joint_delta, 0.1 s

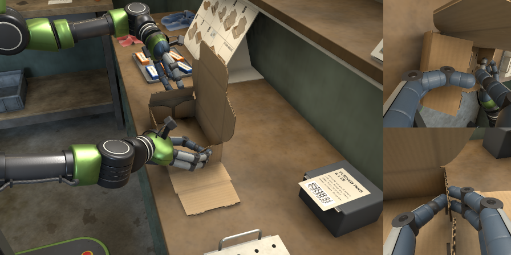R joints -10 -15 86 87 -31 7, 535 -108 45, 92 -1 -38, 0 -100 1, 0, tips 0 -6 144, 12 9 147, -12 9 147. L joints 10 1 91 76 -86 84, 525 110 112, 25 -55 -80, 9 -81 58, 26, tips 0 48 145, 12 20 112, -12 -10 147. Torso joints 756. Base. Camera 343 -656 554, 23 77 -60, 96 -29 0

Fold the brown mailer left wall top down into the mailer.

R499501492532503460501t500510495i500490496m500490496 L448475541464543476502t500500501i500500500m500497502
